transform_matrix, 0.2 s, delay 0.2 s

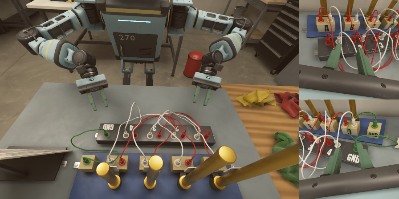R 593 -108 155, 78 39 -49, 45 -89 1, 33. L 548 314 154, 82 -29 -48, -34 -94 -2, 33. Base. Camera 919 74 593, -64 3 -76, -1 100 5
right matrix: 0.435 0.453 0.778 0.593 0.230 -0.891 0.390 -0.108 0.870 0.009 -0.493 0.155; gripper: 0.033
left matrix: 0.450 -0.343 0.825 0.548 -0.181 -0.939 -0.292 0.314 0.875 -0.018 -0.485 0.154; gripper: 0.033
base: 0.000 0.000 0.000

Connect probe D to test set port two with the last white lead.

right matrix: 0.413 0.372 0.831 0.542 0.170 -0.928 0.331 -0.108 0.895 0.005 -0.446 0.159
left matrix: 0.412 -0.365 0.835 0.537 -0.173 -0.931 -0.321 0.351 0.895 -0.013 -0.446 0.159
